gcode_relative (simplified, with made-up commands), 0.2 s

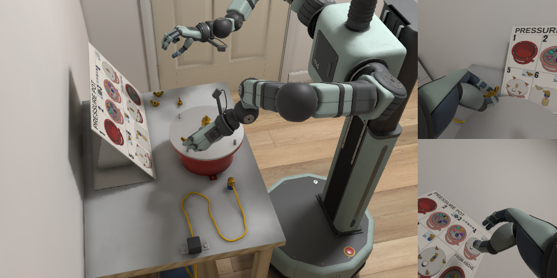R 551 -251 257, 77 29 -57, 58 4 81, 35, tips 13 15 105, 20 63 105, 5 63 106, -8 34 55. L 555 76 162, 49 -52 -70, -72 -69 0, 4, tips 13 -27 104, 13 -50 106, 5 -38 53, -8 -36 47. Base. Camera 677 952 1101, -14 -67 -73, -98 21 0

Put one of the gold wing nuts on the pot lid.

T1 G91 G1 X0.0 Y0.0 Z0.0 A0.0 B0.0 C0.0 S35.5
T2 G91 G1 X0.8 Y1.0 Z-0.6 A0.0 B0.0 C0.0 S0.0
